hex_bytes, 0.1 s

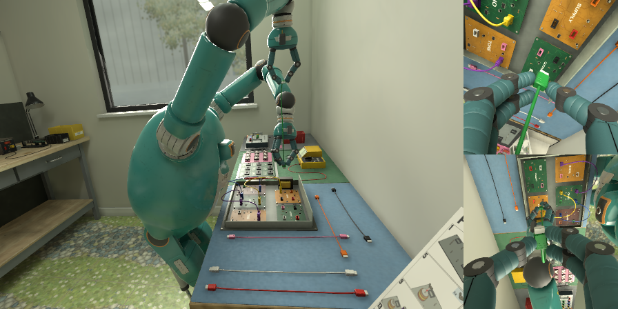R 165 10 850, 2 99 14, -99 0 15, 9, tips 0 -13 145, 12 13 148, -12 13 146. L 179 317 919, -9 94 -33, 95 18 24, 10, tips 0 14 146, 12 -14 147, -12 -13 147. Base. Camera 501, -2 28 96, 100 8 0

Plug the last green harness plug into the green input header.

800800800800800800FFF800800800800800800800800800800800800800800800F5580083F8018007CC8018008177FE800800800
